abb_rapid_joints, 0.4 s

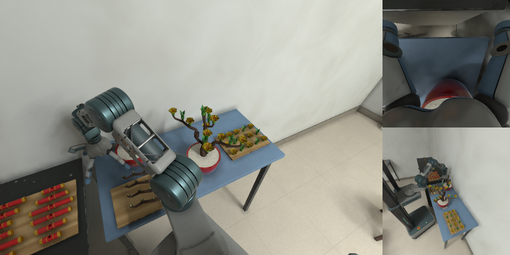R joints 20 -30 47 85 0 48 74, 662 19 49, 0 0 -100, 43 -90 0, 160, tips 0 -121 140, 121 0 140, 0 121 139, -121 0 140. Torso joints 593. Base. Head -45 44. Camera -1 105 789, 51 -51 -69, -71 -71 0
MoveAbsJ [20.0,-29.8,47.1,85.3,0.1,47.7,74.1], vmax, fine, tool0;
g_MoveTo 160.4;
Set_thumb [0.0,-121.0,139.7];
Set_index [120.6,0.0,139.9];
Set_middle [0.0,121.2,139.5];
Set_ring [-120.6,0.0,139.9];
Set_torso [592.9];
Set_base [0.0,0.0,0.0];
Set_head [-45.1,44.0];

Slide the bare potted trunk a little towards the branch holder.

MoveAbsJ [20.2,-29.8,46.7,86.2,0.0,47.2,75.7], vmax, fine, tool0;
Set_thumb [0.0,-121.7,139.3];
Set_index [121.4,0.0,139.1];
Set_middle [0.0,123.2,138.5];
Set_ring [-121.4,0.0,139.1];
Set_base [-0.1,0.0,0.0];
